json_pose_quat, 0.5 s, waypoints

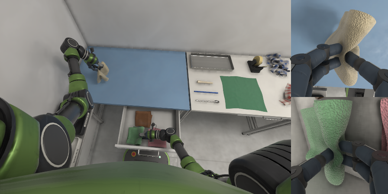R 262 49 708, 0 60 -80, 1 -80 -60, 4, tips 0 -14 145, 12 7 144, -12 7 144. L 655 411 970, 17 0 -98, 1 -100 0, 1, tips 0 15 144, 12 -4 146, -12 -3 145. Base. Head 6 63. Camera 96 8 1692, 45 4 -89, 10 -99 0
{"right": {"position": [0.262, 0.049, 0.708], "rotation": [0.314, -0.949, -0.004, -0.001], "gripper": 0.004, "thumb": [0.000, -0.014, 0.145], "index": [0.012, 0.007, 0.144], "middle": [-0.012, 0.007, 0.144]}, "left": {"position": [0.655, 0.411, 0.970], "rotation": [0.000, -0.996, -0.005, -0.087], "gripper": 0.001, "thumb": [0.000, 0.015, 0.144], "index": [0.012, -0.004, 0.146], "middle": [-0.012, -0.003, 0.145]}, "base": [0.000, 0.000, 0.000], "head": [0.101, 1.100]}

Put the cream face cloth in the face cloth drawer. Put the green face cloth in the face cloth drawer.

{"right": {"position": [0.262, 0.039, 0.702], "rotation": [0.302, -0.953, -0.004, -0.002], "gripper": 0.000, "thumb": [0.000, 0.006, 0.134], "index": [0.012, -0.004, 0.139], "middle": [-0.012, -0.004, 0.139]}, "left": {"position": [0.654, 0.411, 0.970], "gripper": 0.000, "thumb": [0.000, -0.014, 0.128], "index": [0.012, 0.019, 0.133], "middle": [-0.012, 0.019, 0.133]}, "head": [0.103, 1.100]}
